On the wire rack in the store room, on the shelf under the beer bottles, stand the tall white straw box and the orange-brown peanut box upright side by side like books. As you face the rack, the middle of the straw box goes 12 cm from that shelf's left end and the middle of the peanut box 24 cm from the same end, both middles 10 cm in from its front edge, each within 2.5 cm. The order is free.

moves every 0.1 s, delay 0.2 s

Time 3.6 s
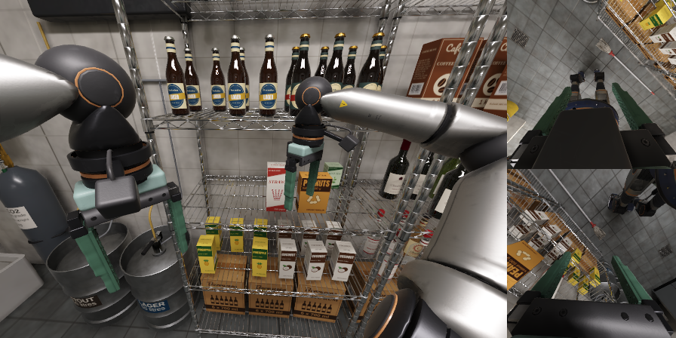C524 R528562339499600499425499434080e590521307 L463561294500600501575499566080e421512236

hold
R501501502501502501500
R501501505501506503500
R502502508502510505500
R503503510502513506500
R503503512501514508500
R503503513501515509500
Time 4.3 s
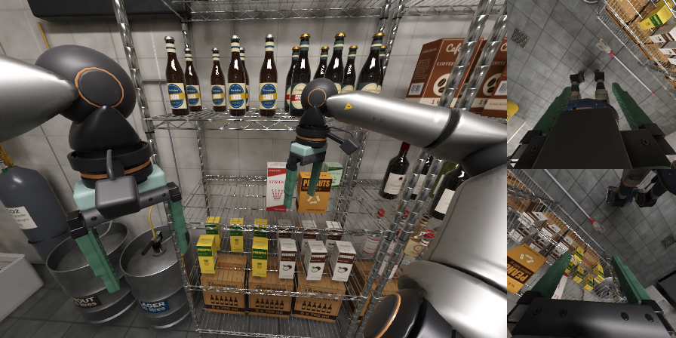C524 R529563342493600502417495445080e593525307 L463561294500600501575499566080e421512236

R503503514501516509500
R502502514501517509500
R502502515500517509500
R503502515500516510500
R503502515499516510500
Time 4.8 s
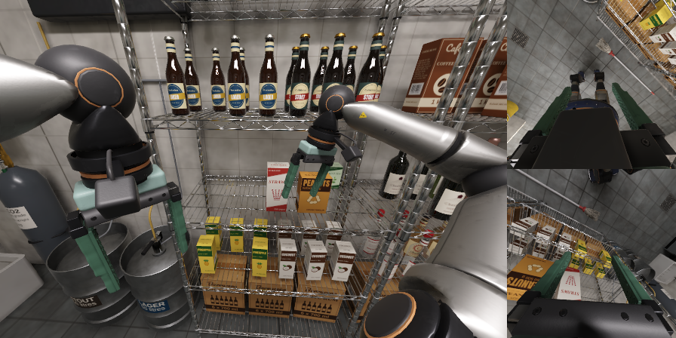C524 R531564350477597508406480472080e598536308 L463561294500600501575499566080e421512236

R503502515499516510500
R503503515499515510500
R503503515498515511500
R504503514497515511500
R504503514497515511500
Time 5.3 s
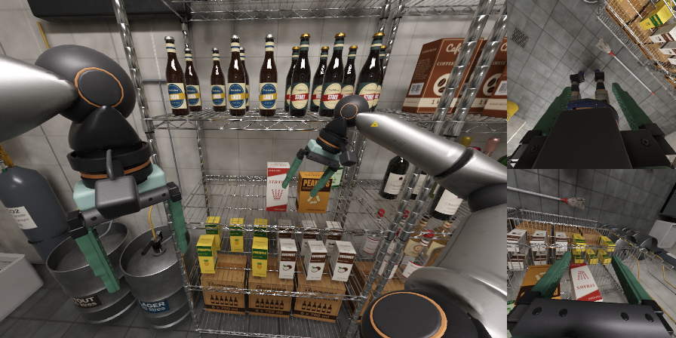C524 R532566358462591515408461501080e602542304 L463561294500600501575499566080e421512236

R503503514497515512500
R503503515497515512500
R504503515496514512500
R504503515496513512500
R504503515496513513500
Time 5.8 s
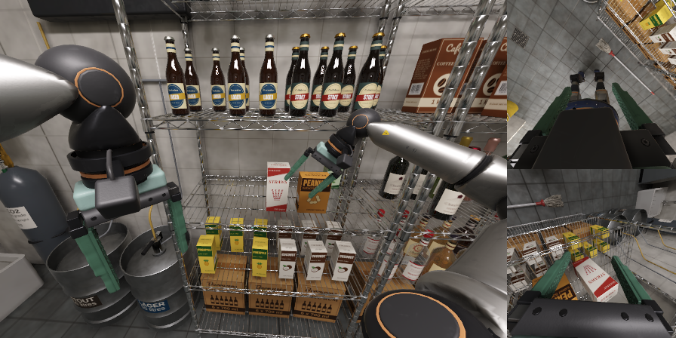C524 R534568366447582522423443529080e606541298 L463561294500600501575499566080e421512236

R505503515495513514500
R505503516494512514500
R504503517494511514500
R504503518494511514500
R505503518494511514500
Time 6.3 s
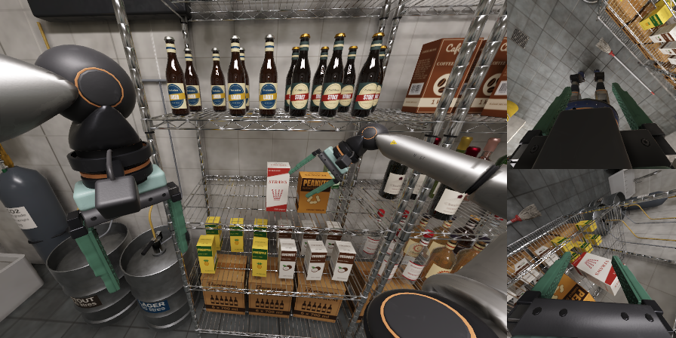C524 R536569375433569528449430551080e607543295 L463561294500600501575499566080e421512236

R505503519493510514500
R505502520493509515500
R505502520492508515500
R505502520491508514500
R505502521490507514500
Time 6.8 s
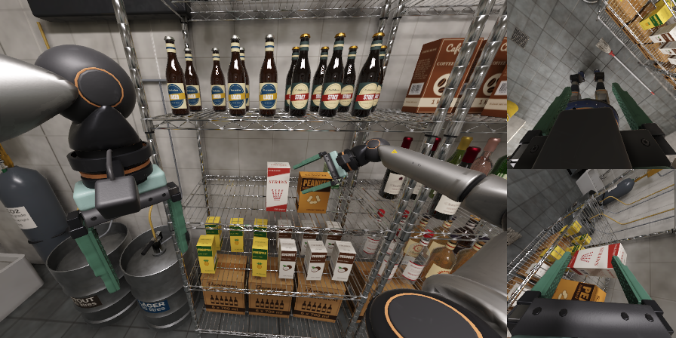C524 R539570384423554533478428566080e607547296 L463561294500600501575499566080e421512236

R506502522489507513500
R506502521487507512500
R505502520486507511500
R505502519485506509500
R505501518484506507500
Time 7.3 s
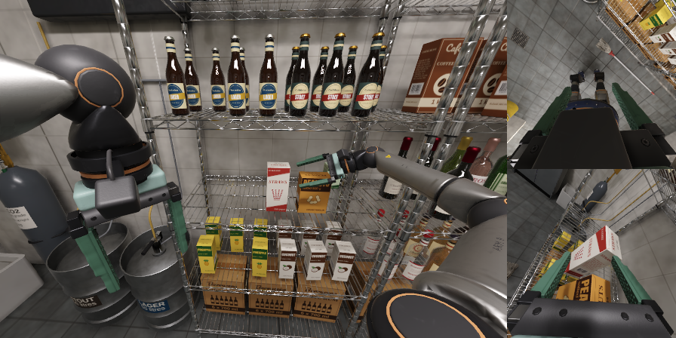C524 R542571397415540533506444583080e603552306 L463561294500600501575499566080e421512236

R505501516483506504500
R504500514483506503500
R504501514483506502500
R503501513483506500500
R501501511484506499500
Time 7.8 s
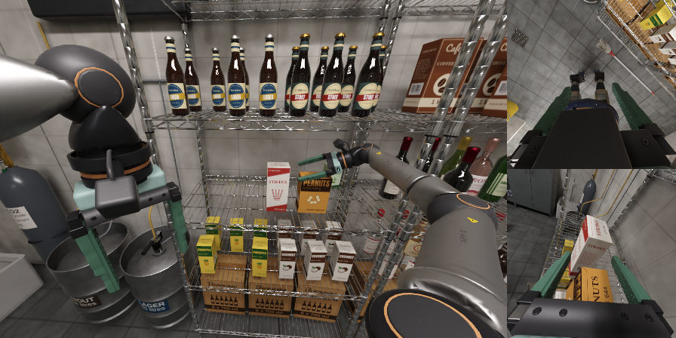C524 R545572406414542529520475595080e595557317 L463561294500600501575499566080e421512236

R499501509486506499500
R497501507489505499500
R494501505493503499500
R494501504496502499500
R496501502498501499500
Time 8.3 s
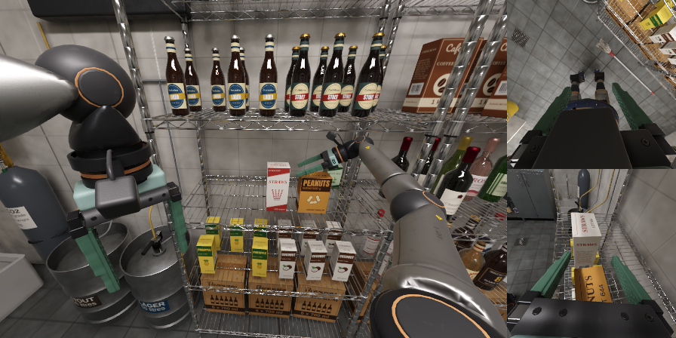C524 R544573410417550525528498596080e586560325 L463561294500600501575499566080e421512236

hold
hold
R499501500
R492501499501499503500
R485501498501497505500
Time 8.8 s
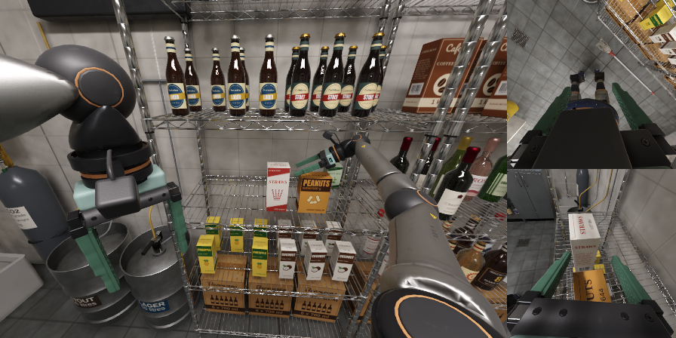C524 R543574410418551525529500596080e585560326 L463561294500600501575499566080e421512236

R481502498501496504500
R477503499501496503500
R473505500501495502500
R472505502500494501500
R475505502500495500500
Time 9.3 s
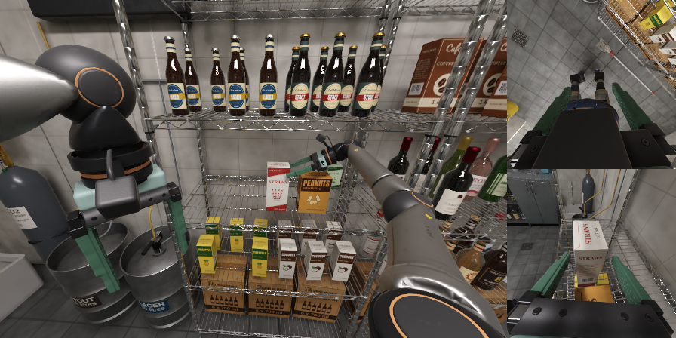C524 R532575410413545520522500598080e583562328 L463561294500600501575499566080e421512236

R480504501500496499500
R490502500
hold
hold
R501500501500500500497
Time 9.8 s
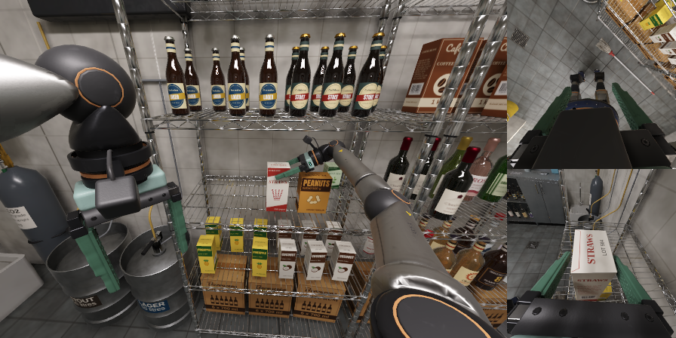C524 R523577410412546514516500599080e577563331 L463561294500600501575499566080e421512236

hold
R499500500500500500497
hold
R500500500500500501497
hold
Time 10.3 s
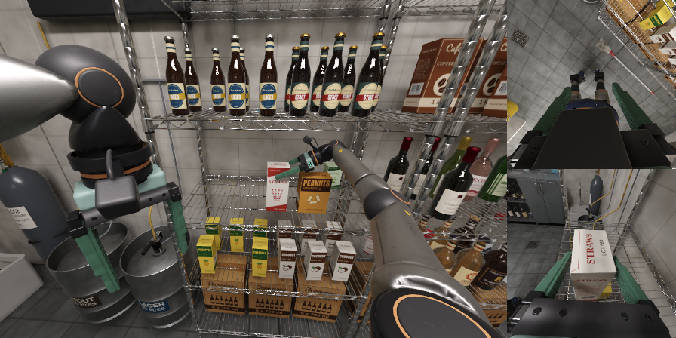C524 R523577410412546514516500599074e576563331 L463561294500600501575499566080e421512236

R500500500500500500497
hold
R501500500500500500497
hold
R500500500500500500497
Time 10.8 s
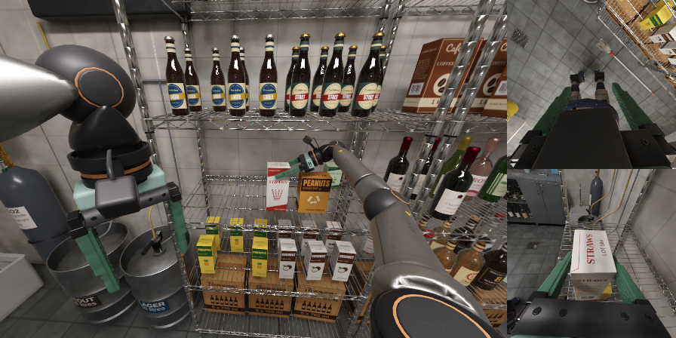C524 R523577410412545514516500599065e576563332 L463561294500600501575499566080e421512236

hold
R500500500500500500497
hold
R500500501500500499497
hold
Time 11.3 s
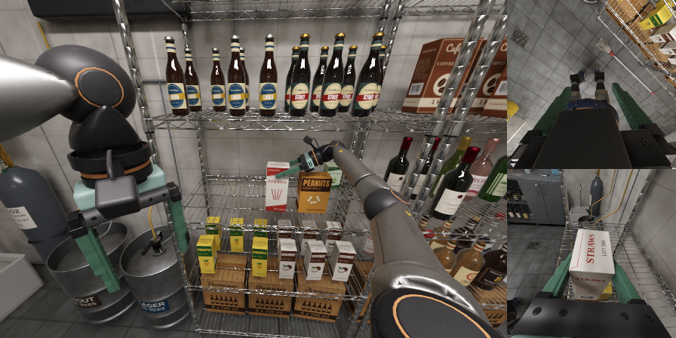C524 R523577410412545514516500599060e576563332 L463561294500600501575499566080e421512236

R500500500500501500497
R500497500
R500493500501500500497
R500488500
R500487500500500500500
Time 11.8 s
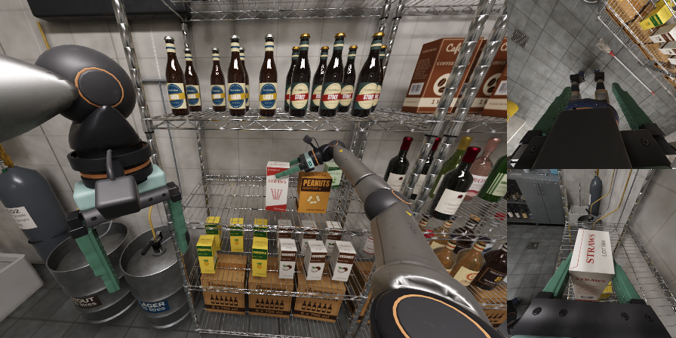C524 R523576410412546515516500599059e576562331 L463561294500600501575499566080e421512236

R500491500500500500497
hold
hold
R490499503500503503500
R479498508501506505500
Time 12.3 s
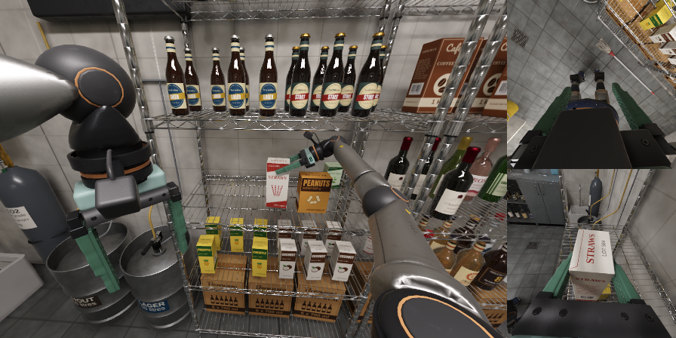C524 R523572410412546515516500599059e575561332 L463561294500600501575499566080e421512236

R470497512502509506500
R464496515502511506500
R457496518502513506500
R452495520502514507500
R451496520502515506500e487502507
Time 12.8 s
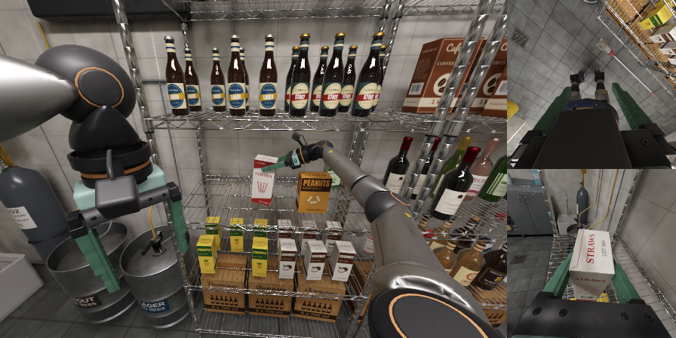C524 R506572418413537532534500594059e576565331 L463561294500600501575499566080e421512236

R450497519502516504500
R451495517502516503500
R451496515501516502500
R451496513500516501500
R452496509500515500500
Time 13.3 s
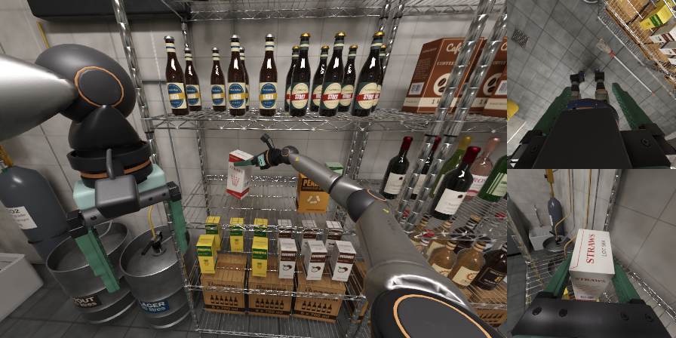C524 R480571429424531557560500580059e565565336 L463561294500600501575499566080e421512236

R458496503500515500500
R464497498500515500500
R468498493499515499500
R473499490499517499500
R477498486499518500500
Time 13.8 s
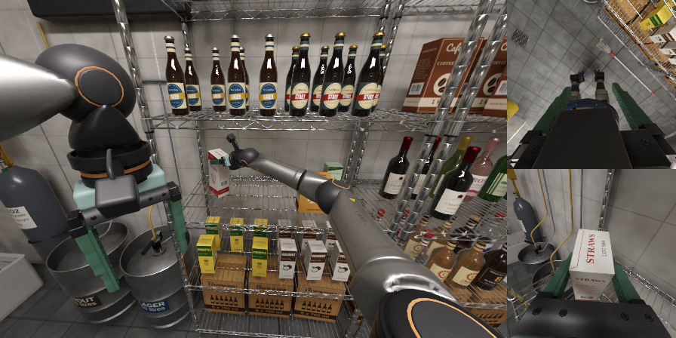C524 R458571430445534576581500559059e546561340 L463561294500600501575499566080e421512236

R482499484498518500500
R485499483497518500500
R486500482497518500500e465493495
R487501481497518500500e463488494
R488501481497517500500e463484490
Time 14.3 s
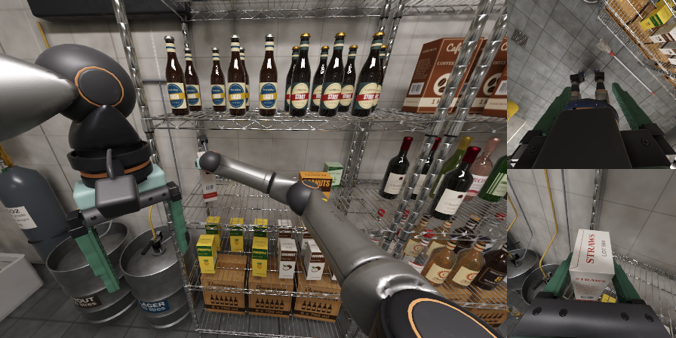C524 R448572422471538588595500531059e532562340 L463561294500600501575499566080e421512236

R490501483497516500500e463486488
R492500484497514500500e467488487
R494500487497511500500e472489488
R496500491498508500500e480490489
R497500494499505500500e488493492
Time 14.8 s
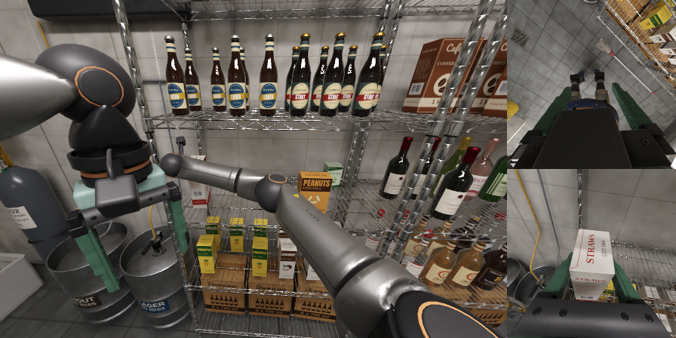C524 R442573412500544590600500500059e509554333 L463561294500600501575499566080e421512236

R499499497e495497497
R500499498500501500500e498497499
R500500499
hold
hold
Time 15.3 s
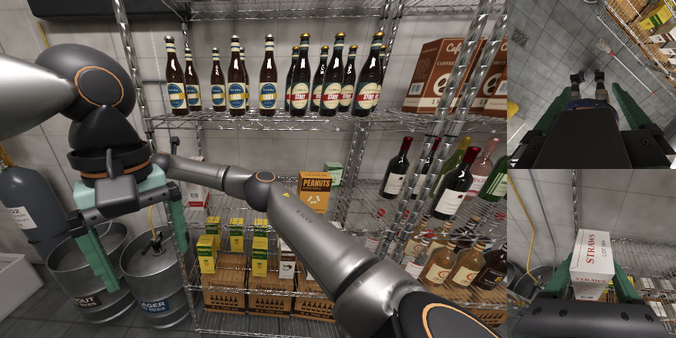C524 R441573410505546589600500494059e505552331 L463561294500600501575499566080e421513236

hold
R501499499
R501500498
R502501497e503498502
R503502497e505495502
R502502498e504496501
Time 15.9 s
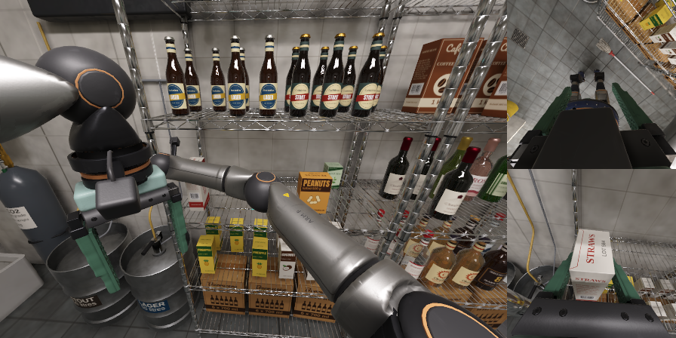C524 R442574409505546589600500495059e506551331 L463561294500600501575499566080e421512236

R501503499
R500505499
R500505500
R500505500
R500505500
